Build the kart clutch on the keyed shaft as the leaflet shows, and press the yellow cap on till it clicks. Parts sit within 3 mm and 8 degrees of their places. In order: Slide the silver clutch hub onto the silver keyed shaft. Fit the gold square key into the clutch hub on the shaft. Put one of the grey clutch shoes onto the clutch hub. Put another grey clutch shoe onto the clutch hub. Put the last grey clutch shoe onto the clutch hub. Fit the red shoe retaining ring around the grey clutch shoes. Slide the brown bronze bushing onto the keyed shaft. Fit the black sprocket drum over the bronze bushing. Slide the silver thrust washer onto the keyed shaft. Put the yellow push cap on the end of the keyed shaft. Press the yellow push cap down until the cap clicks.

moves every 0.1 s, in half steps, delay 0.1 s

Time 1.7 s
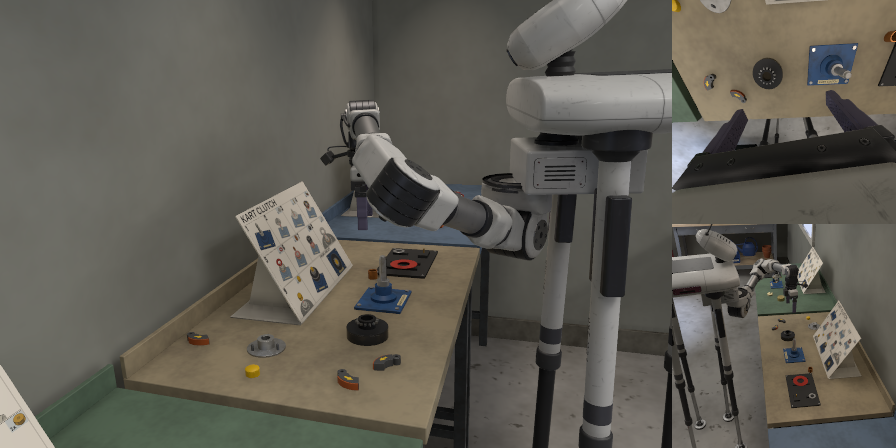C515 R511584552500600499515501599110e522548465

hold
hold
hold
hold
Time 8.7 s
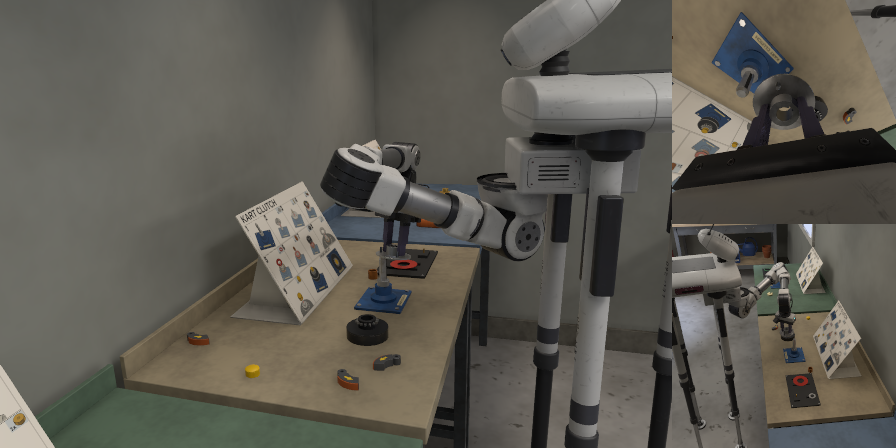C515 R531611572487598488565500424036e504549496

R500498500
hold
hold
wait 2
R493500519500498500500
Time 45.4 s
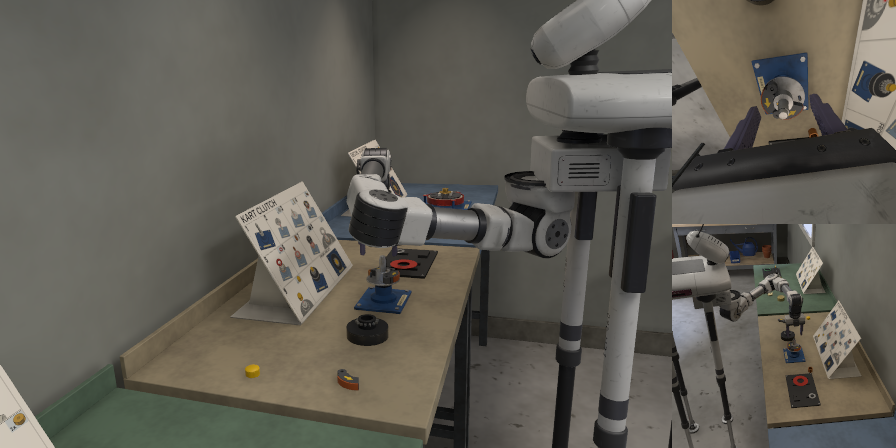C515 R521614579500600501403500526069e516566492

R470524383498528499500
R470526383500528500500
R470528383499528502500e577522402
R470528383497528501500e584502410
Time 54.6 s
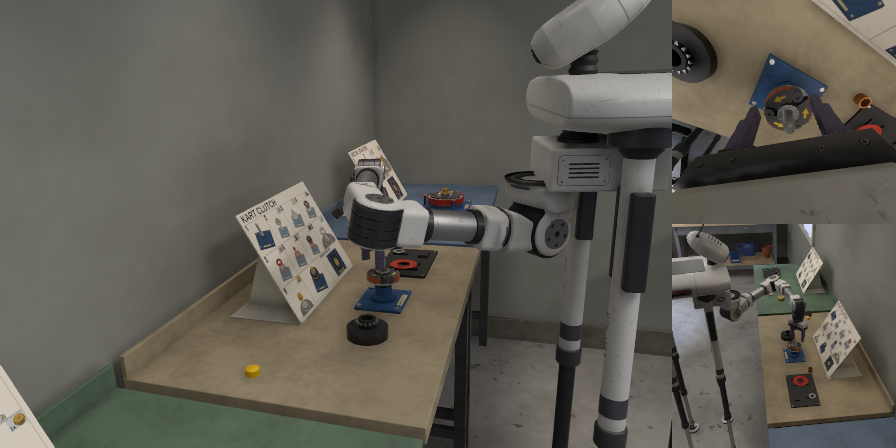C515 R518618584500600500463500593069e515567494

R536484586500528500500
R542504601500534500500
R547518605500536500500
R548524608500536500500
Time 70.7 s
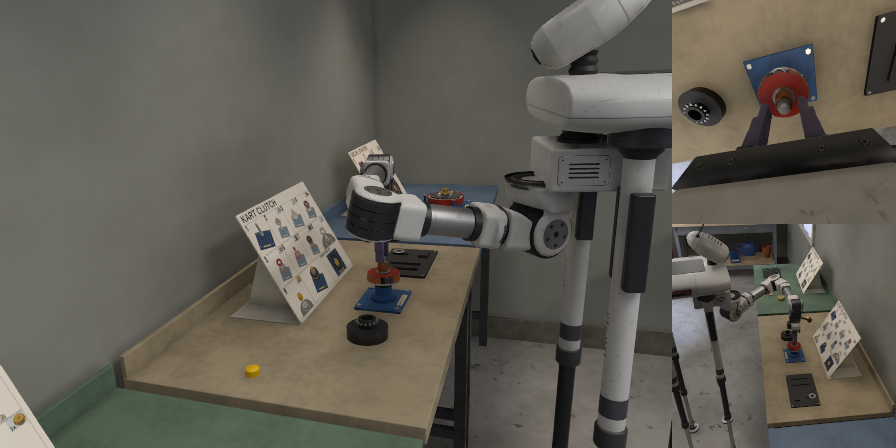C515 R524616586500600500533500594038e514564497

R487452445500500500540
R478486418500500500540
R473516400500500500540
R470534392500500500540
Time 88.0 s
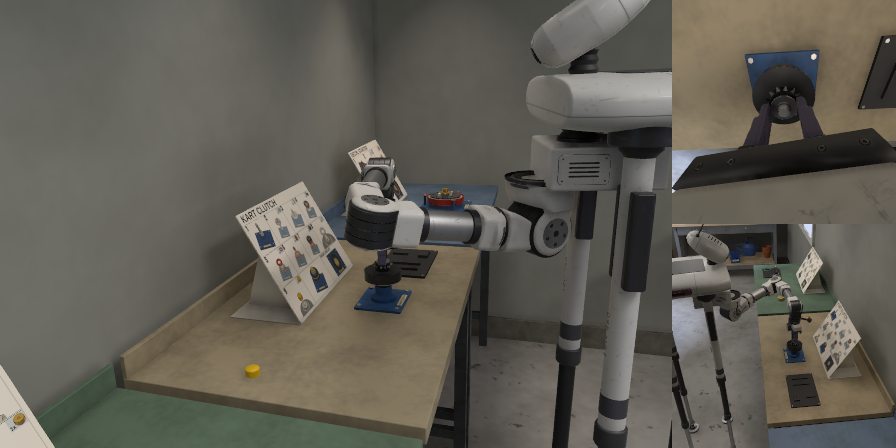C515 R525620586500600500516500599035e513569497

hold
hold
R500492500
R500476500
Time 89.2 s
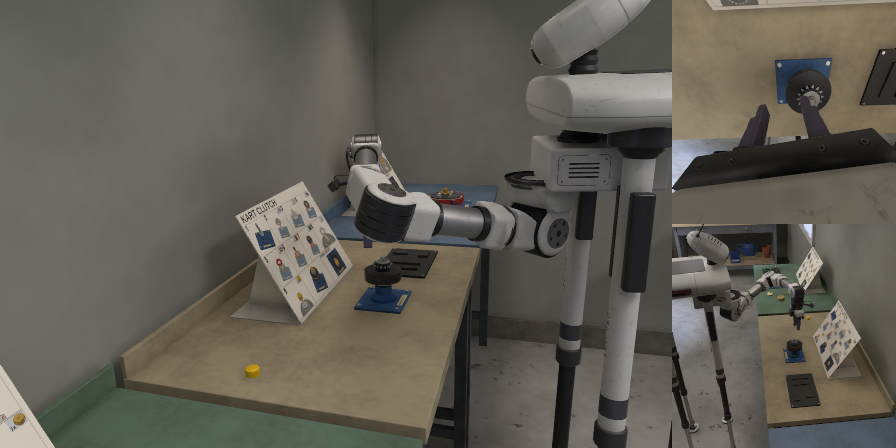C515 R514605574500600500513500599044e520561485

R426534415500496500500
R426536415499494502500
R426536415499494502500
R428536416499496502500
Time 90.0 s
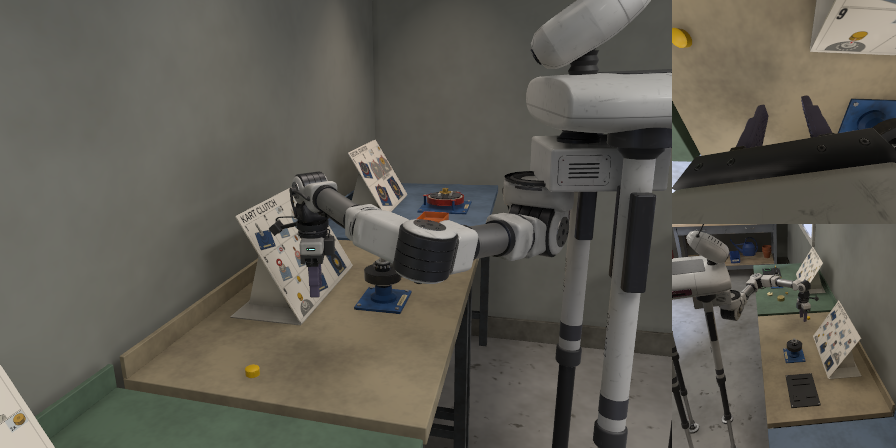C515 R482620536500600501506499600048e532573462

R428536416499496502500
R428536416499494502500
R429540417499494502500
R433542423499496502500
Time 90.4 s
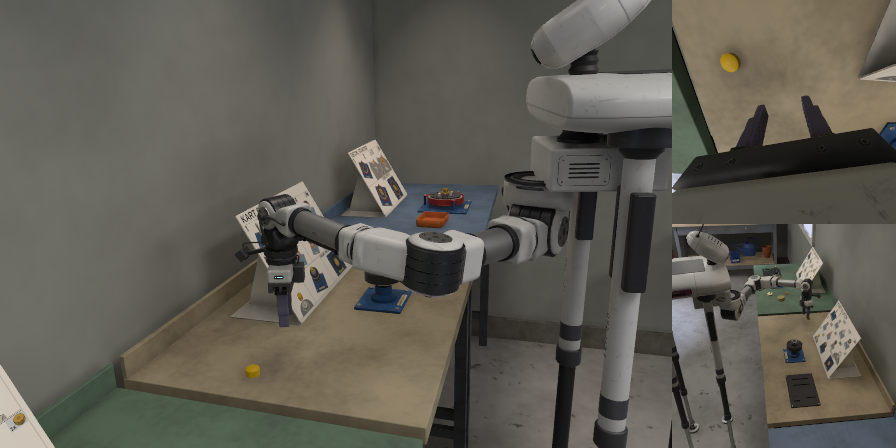C515 R466628517500600500502500600048e535577459

R443542434500496500500
R454540449500496500500
R469536467
R483528485
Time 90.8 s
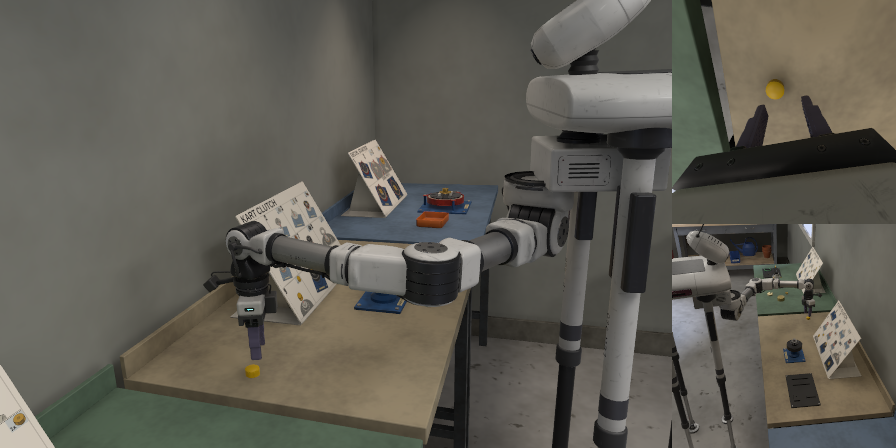C515 R454637502501600501499499600048e533582460

R494518495
R498508499
hold
hold
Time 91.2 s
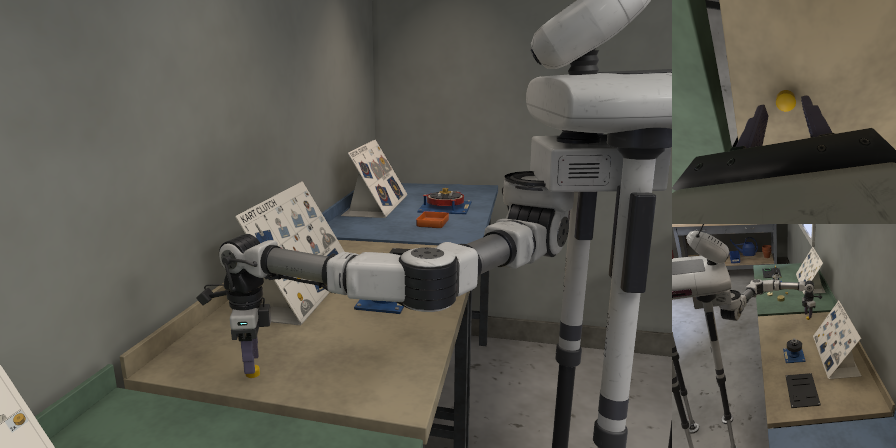C515 R452642500501600500499500600048e533584461

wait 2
R498510504
R499522506
R500526504
R500520500
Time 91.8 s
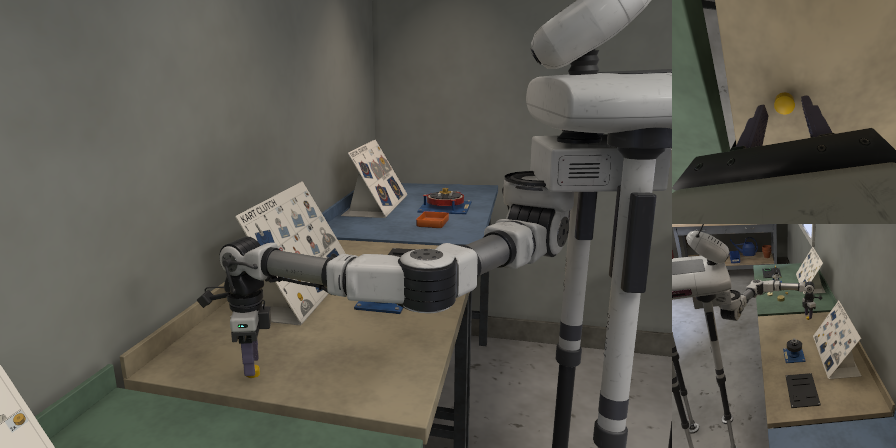C515 R452644501500600500499500600048e532585461

R500510500
hold
R500500500499500502467
hold
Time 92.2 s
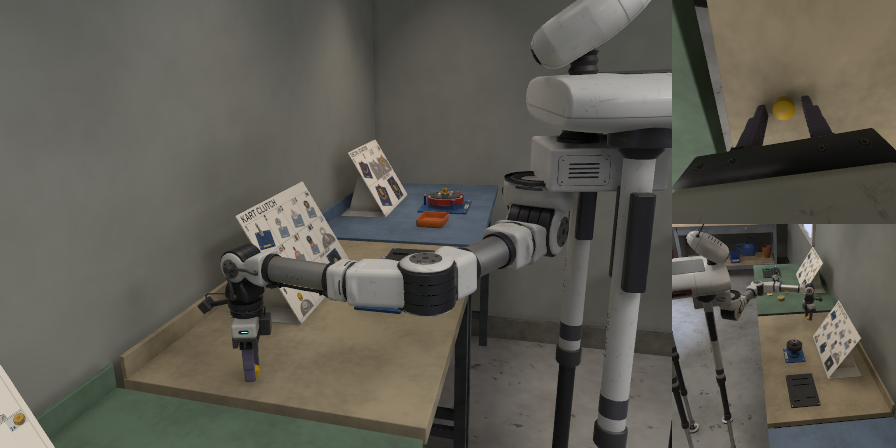C515 R452646501500600500499500600048e532586462

hold
hold
hold
hold
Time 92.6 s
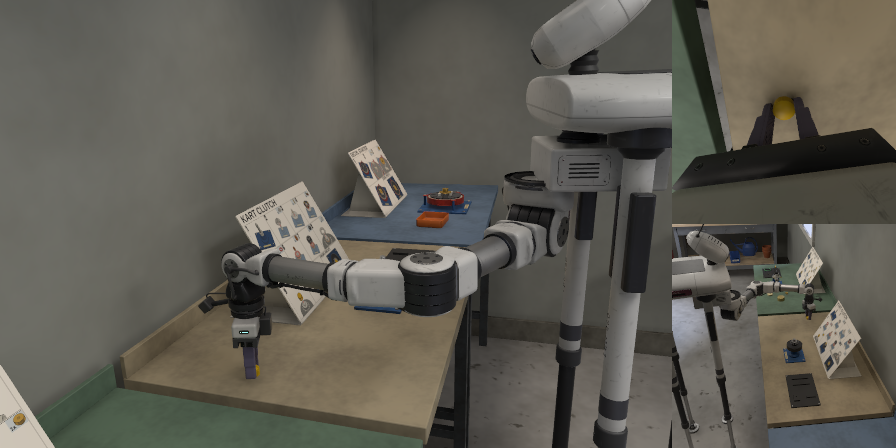C515 R452646501500600500499500600028e533586461

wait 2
R503484504
R509468509
R522454524
R535446542
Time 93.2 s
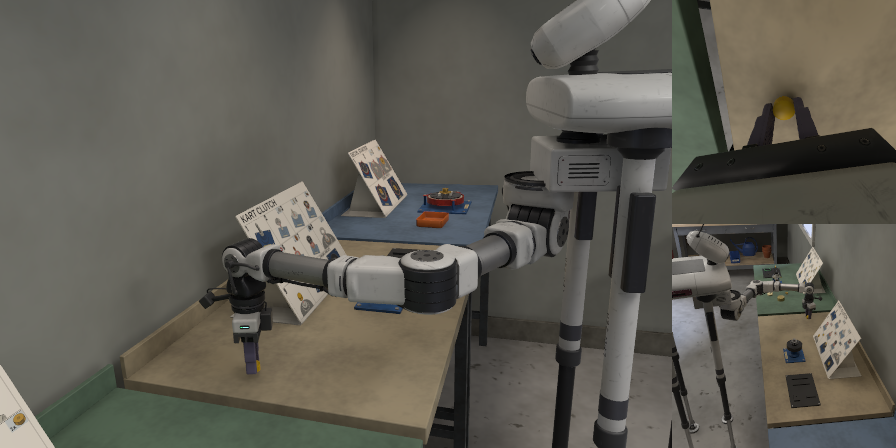C515 R453643502499600500499500600028e533584461

R549448559501500498500
R562456570
R569462578
R572466584e495488506
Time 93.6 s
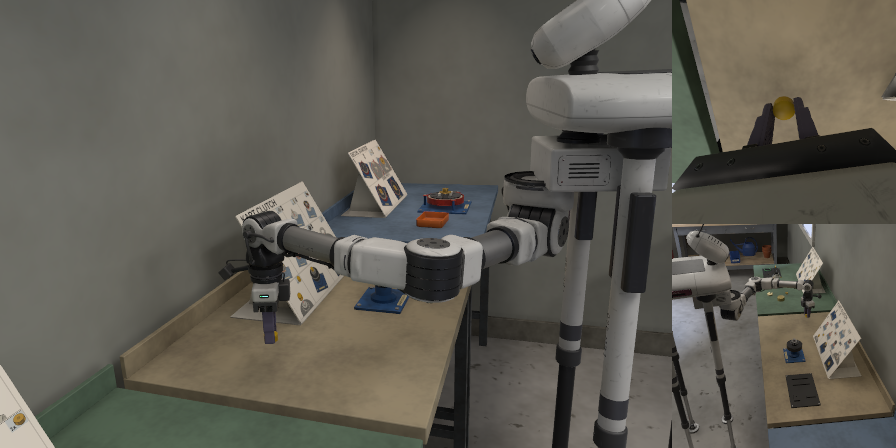C515 R465631516499600500499500600028e535578459

R573468587e490490511
R574472585
R574470585
R574470585
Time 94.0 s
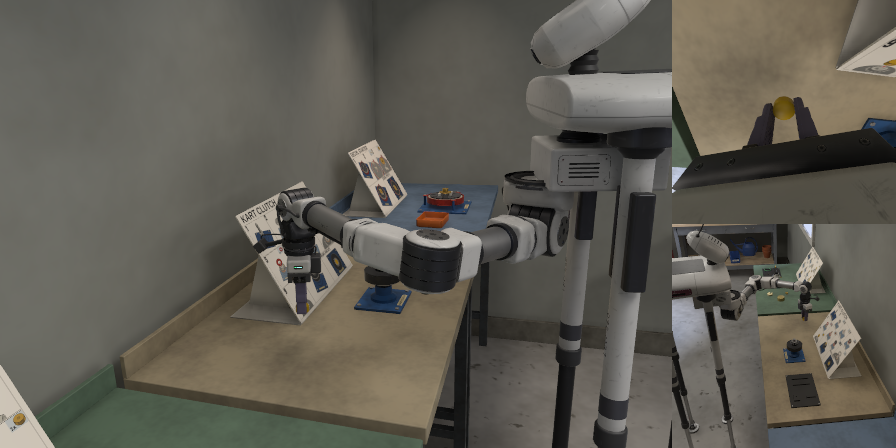C515 R478625532499600500498500600028e533576461

R573470587
R575472588
R574472585
R574470585501500498500
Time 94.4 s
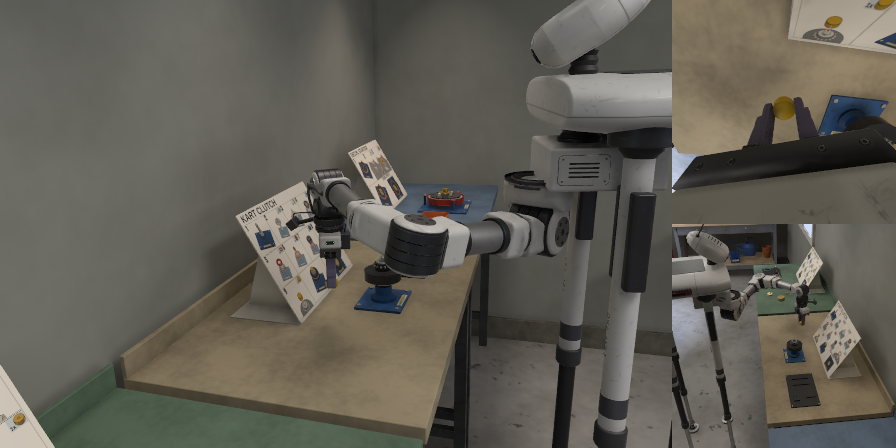C515 R495619551499600500498500600028e528571468

R574470585
R574472585
R571478583
R568486580
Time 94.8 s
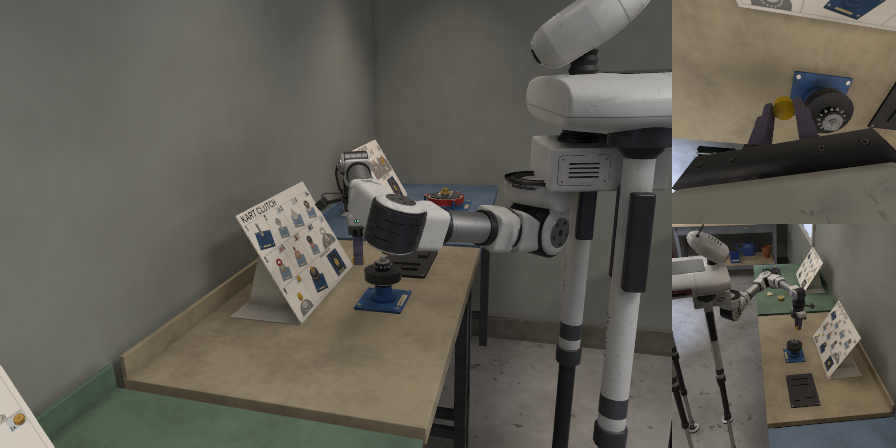C515 R511612570499600500498500600028e521564481

R558500568
R546512551
R526518528
R512518512
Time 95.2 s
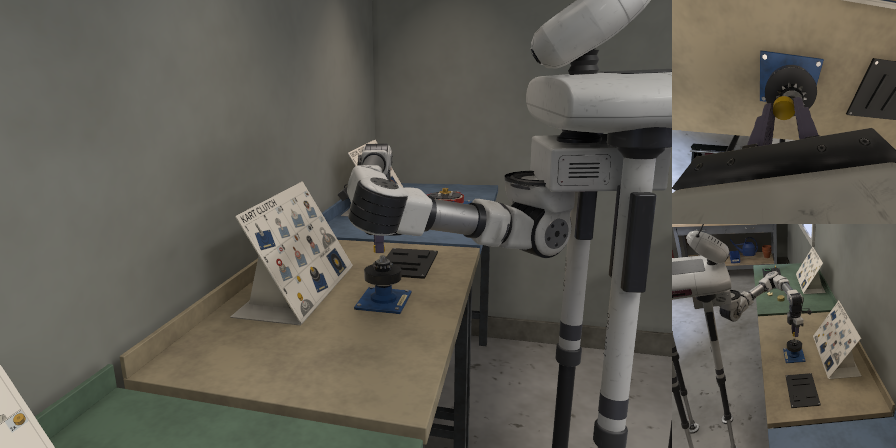C515 R524612585499600500498500600028e515561497

R503512504
hold
hold
R500500500
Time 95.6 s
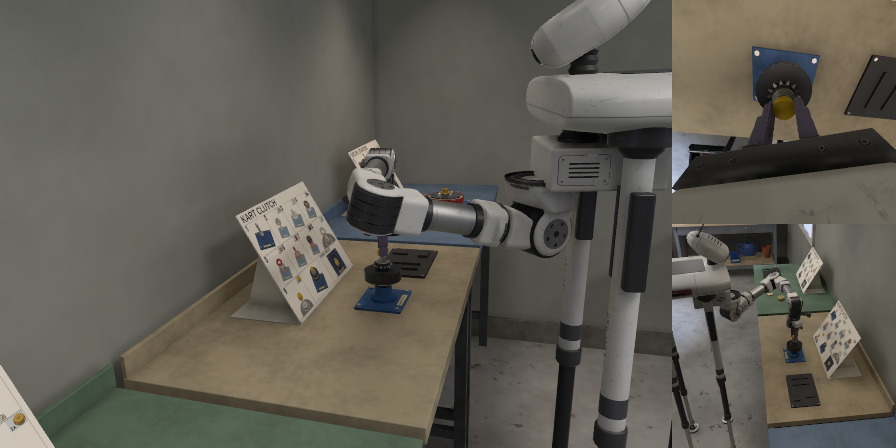C515 R525614586499600500498500600028e515562497

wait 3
R500506500
R500512500
R500514500
R500512500
R500510500
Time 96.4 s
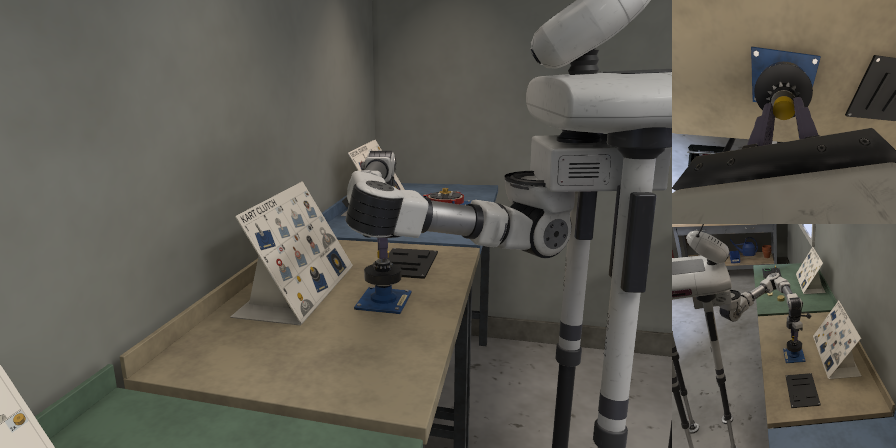C515 R525617586499600500498500600028e515563497

R500508500
hold
hold
R500500500
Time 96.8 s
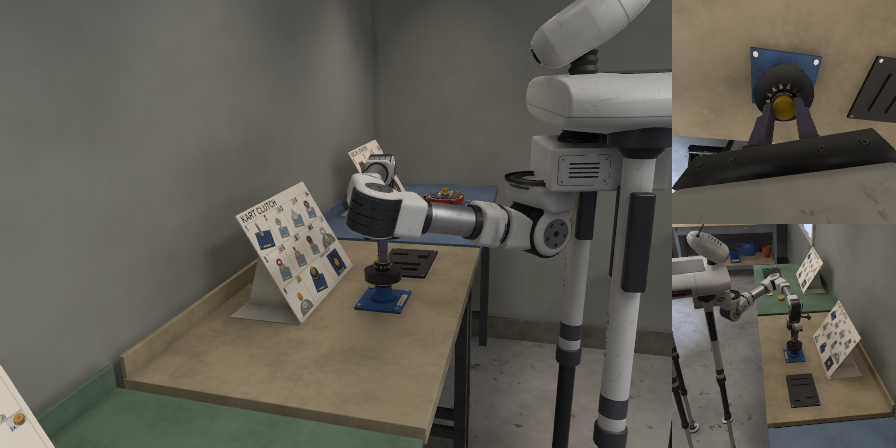C515 R525618586499600500498500600028e514563497

hold
R500500500500500500512
hold
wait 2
R500498500
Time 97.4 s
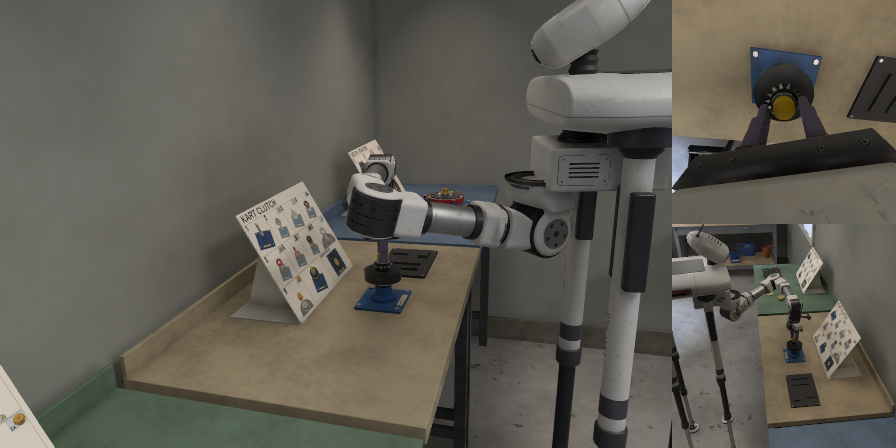C515 R525618586499600500498500600040e514563497

R500490500
R500480500
R500480500499500497500
R500486500
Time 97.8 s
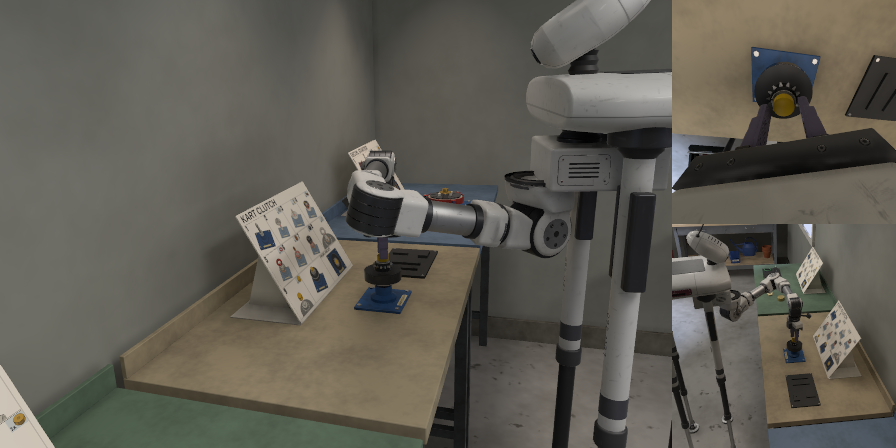C515 R525615586500600500498500600040e515562497

R500492500500500500500
hold
hold
R500500500500500500460
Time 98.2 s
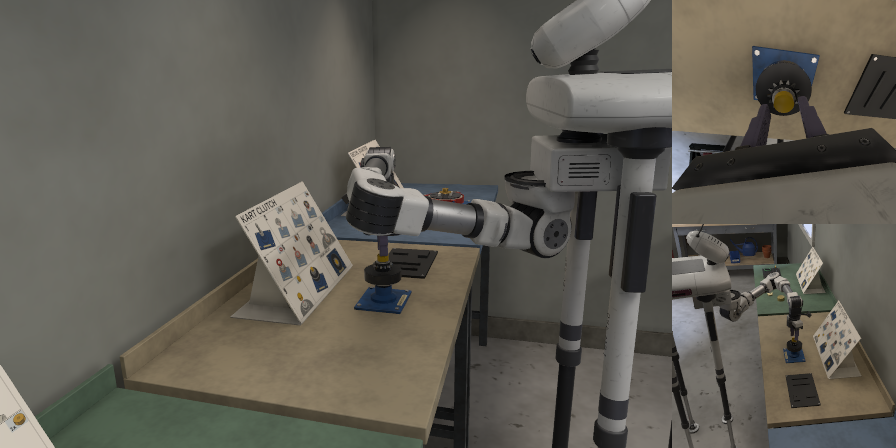C515 R525614586500600500499500600040e515562497

hold
hold
hold
hold
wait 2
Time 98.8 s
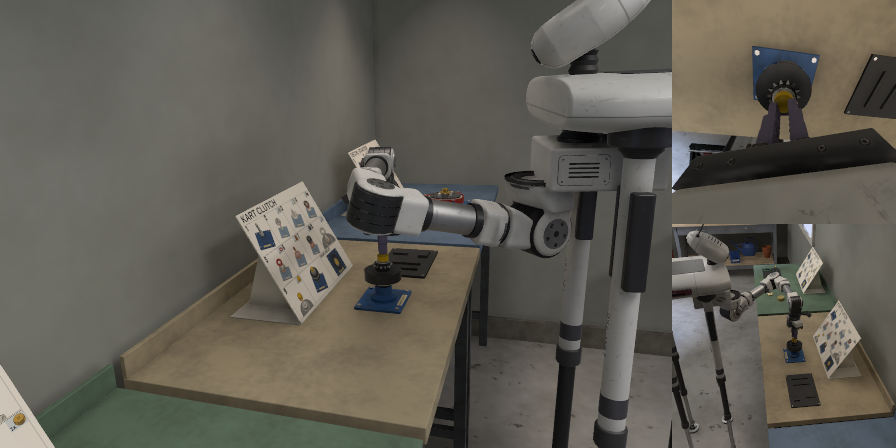C515 R525614586500600500499500600006e515562497

hold
R500502500
R500506500
R500510500
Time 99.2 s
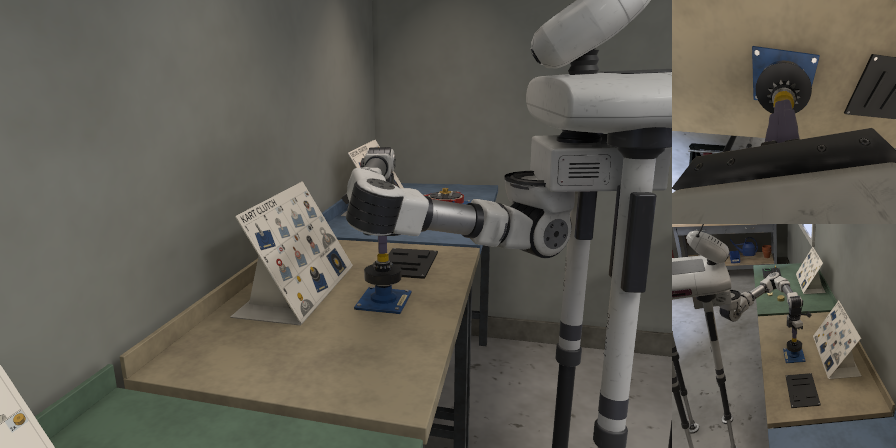C515 R525614586500600500499500600000e515562497

R500510500
R500512500
R500518500
R500522500
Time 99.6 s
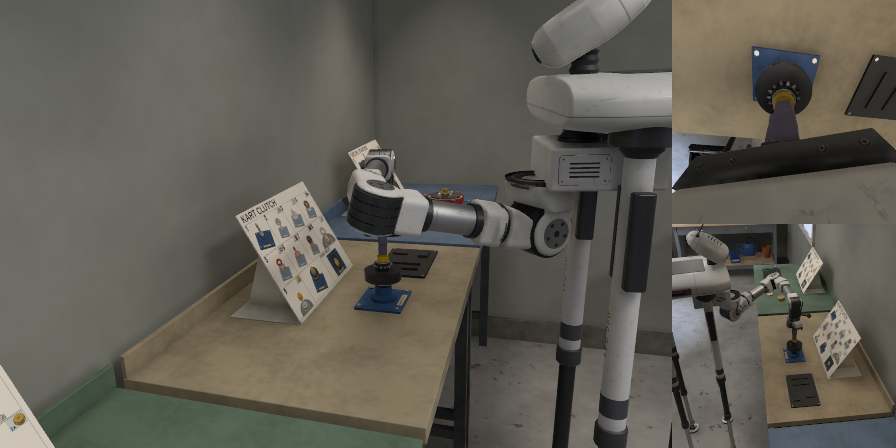C515 R525615586500600500498500600000e515562497

R500526500
R500530500
R500532500
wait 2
R500518500
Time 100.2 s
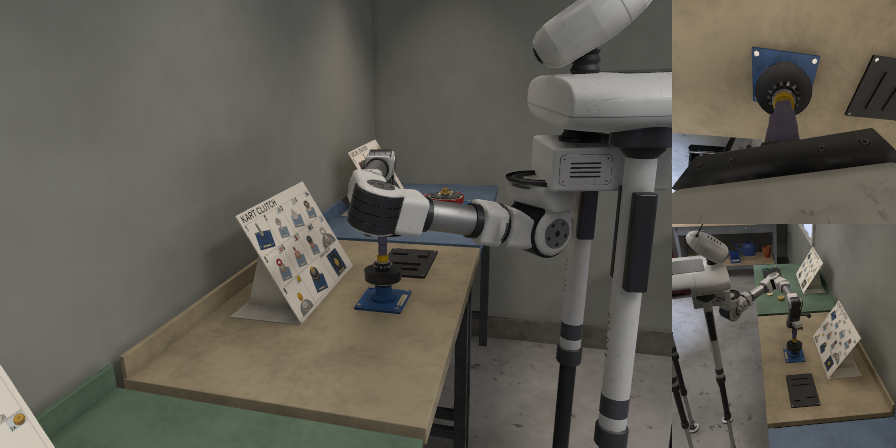C515 R525615586499600500498500600000e515562497

R500500500499500497540
R500466500500500500540
R502430501500500500540
R513414495500500500540
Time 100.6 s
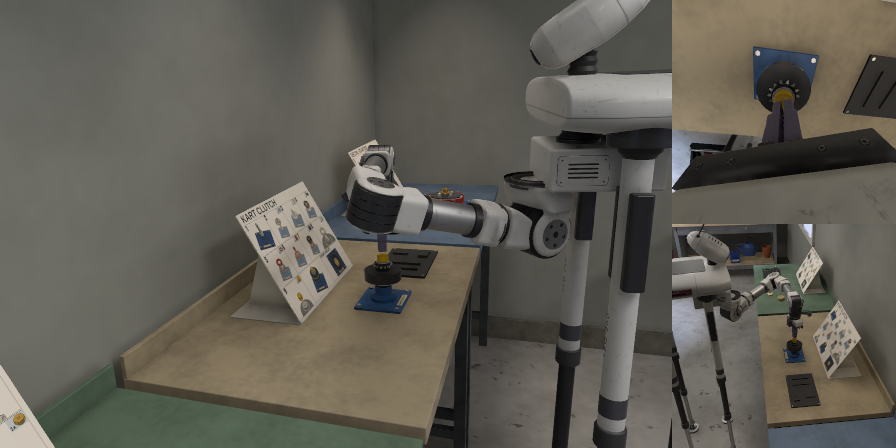C515 R525610586500600500498500600010e515561497

R522418491500500500540
R530438488500500500540
R537460487500500500534
R532478489
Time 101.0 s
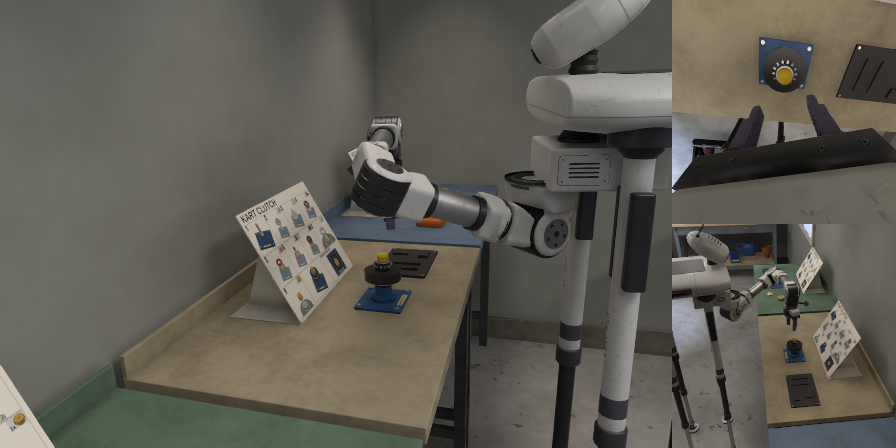C515 R530595584500600500499500600068e518553497

R521490493
R511498496
hold
hold
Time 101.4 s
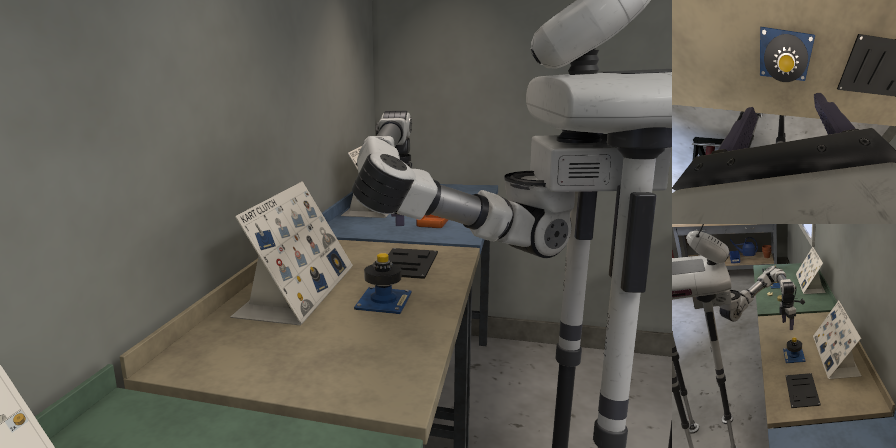C515 R534592583500600500498500600080e519551496

hold
R500500500
hold
hold
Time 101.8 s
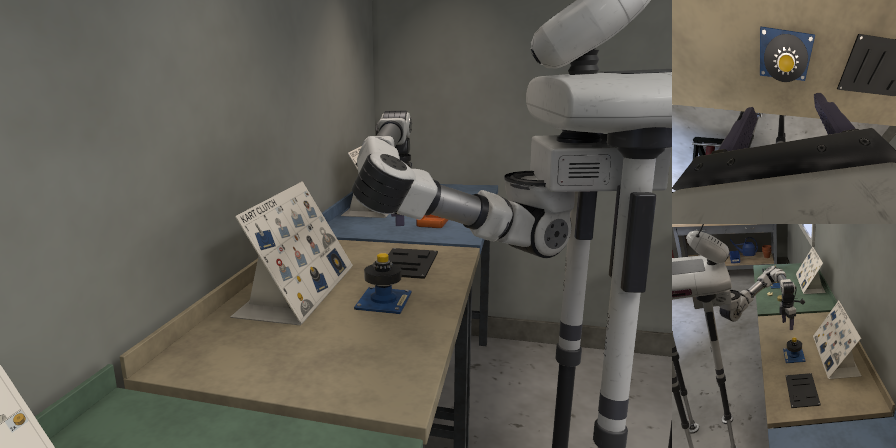C515 R534592583500600500498500600080e519551496

hold
hold
hold
hold
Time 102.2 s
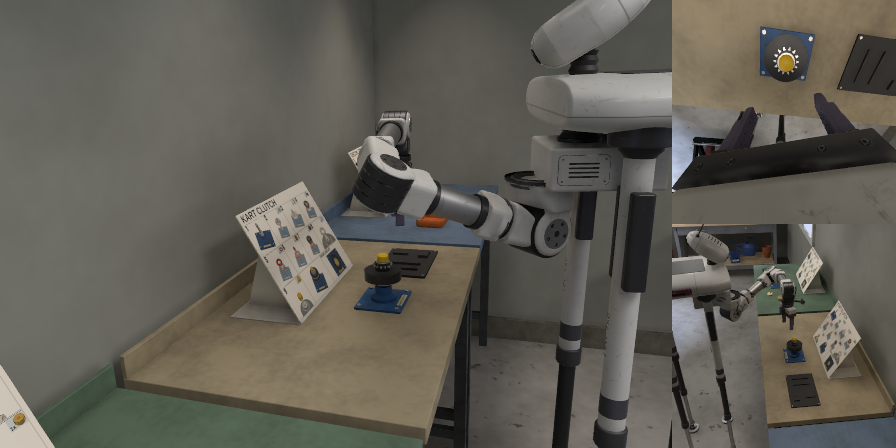C515 R534592583500600500498500600080e519551496

done
